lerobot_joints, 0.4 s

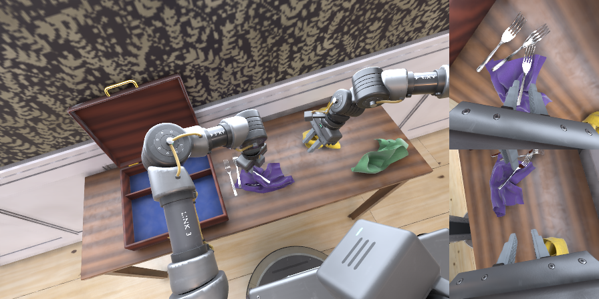R joints 106 38 -110 111 -52 15 77, 505 -151 101, 0 42 -91, 100 -1 0, 30. L joints 107 5 -117 97 -63 14 34, 508 58 55, 1 -1 -100, 54 -84 1, 21. Torso joints 608. Base. Camera 128 145 883, 51 -1 -86, -26 -95 -15
{"right_j1.pos": 105.9, "right_j2.pos": 37.7, "right_j3.pos": -110.0, "right_j4.pos": 110.7, "right_j5.pos": -51.5, "right_j6.pos": 15.0, "right_j7.pos": 77.3, "right_grip.pos": 28, "left_j1.pos": 107.3, "left_j2.pos": 5.5, "left_j3.pos": -116.8, "left_j4.pos": 97.2, "left_j5.pos": -62.6, "left_j6.pos": 13.7, "left_j7.pos": 33.9, "left_grip.pos": 19, "t1.pos": 607.7, "forward.pos": 0.0, "left.pos": 0.0, "turn_left.pos": 0.0}

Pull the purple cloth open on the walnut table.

{"right_j1.pos": 106.0, "right_j2.pos": 37.7, "right_j3.pos": -109.9, "right_j4.pos": 110.8, "right_j5.pos": -51.6, "right_j6.pos": 15.0, "right_j7.pos": 77.4, "right_grip.pos": 28, "left_j1.pos": 104.2, "left_j2.pos": 5.1, "left_j3.pos": -117.6, "left_j4.pos": 96.8, "left_j5.pos": -61.8, "left_j6.pos": 10.7, "left_j7.pos": 33.8, "left_grip.pos": 19, "t1.pos": 607.5, "forward.pos": 0.0, "left.pos": 0.0, "turn_left.pos": 0.0}
